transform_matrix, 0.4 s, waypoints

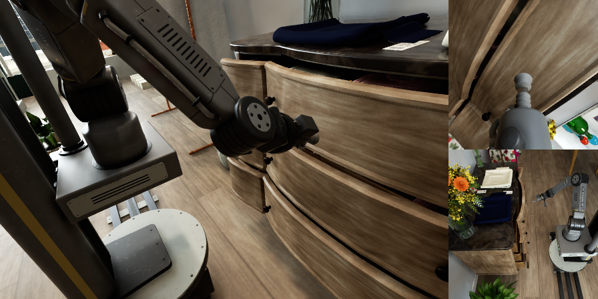R 390 -371 517, 88 8 -48, 23 79 57, 40. Base. Camera 51 -659 768, 38 77 -51, 85 -51 -14
matrix: -0.424 0.233 0.875 0.390 0.608 0.789 0.085 -0.371 -0.671 0.568 -0.477 0.517; gripper: 0.040
base: 0.000 0.000 0.000

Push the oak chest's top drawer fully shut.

matrix: -0.206 0.189 0.960 0.465 0.702 0.712 0.010 -0.369 -0.682 0.676 -0.279 0.517
